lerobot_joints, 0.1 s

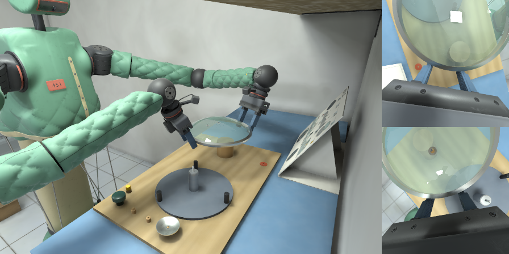R joints 70 29 -71 112 -112 81 19, 727 71 960, 22 36 -91, 86 -52 0, 58. L joints 70 45 -62 84 -81 99 -83, 855 281 961, -21 -36 -91, -86 52 -1, 57. Torso joints 643. Base. Camera 1123 -538 1325, -49 78 -39, 85 53 -3
{"right_j1.pos": 70.0, "right_j2.pos": 29.0, "right_j3.pos": -70.5, "right_j4.pos": 111.9, "right_j5.pos": -111.7, "right_j6.pos": 81.0, "right_j7.pos": 18.9, "right_grip.pos": 52, "left_j1.pos": 69.9, "left_j2.pos": 44.5, "left_j3.pos": -61.7, "left_j4.pos": 83.7, "left_j5.pos": -81.4, "left_j6.pos": 98.9, "left_j7.pos": -82.7, "left_grip.pos": 52, "t1.pos": 642.8, "forward.pos": 0.0, "left.pos": 0.0, "turn_left.pos": 0.0}

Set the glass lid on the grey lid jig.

{"right_j1.pos": 69.5, "right_j2.pos": 34.1, "right_j3.pos": -69.0, "right_j4.pos": 111.0, "right_j5.pos": -106.0, "right_j6.pos": 79.0, "right_j7.pos": 6.2, "right_grip.pos": 52, "left_j1.pos": 68.8, "left_j2.pos": 43.9, "left_j3.pos": -61.4, "left_j4.pos": 88.5, "left_j5.pos": -82.0, "left_j6.pos": 94.9, "left_j7.pos": -71.5, "left_grip.pos": 52, "t1.pos": 643.1, "forward.pos": 0.0, "left.pos": 0.0, "turn_left.pos": 0.0}
